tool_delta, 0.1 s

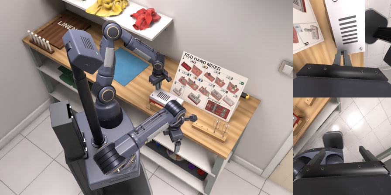R 89 1138 652, 0 100 0, 29 0 -96, 110. L 42 1350 1141, 0 100 0, -79 0 -61, 8. Base. Camera 1484, -2 79 62, 100 2 0

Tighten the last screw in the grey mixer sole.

L500500500500500555492 B500500500
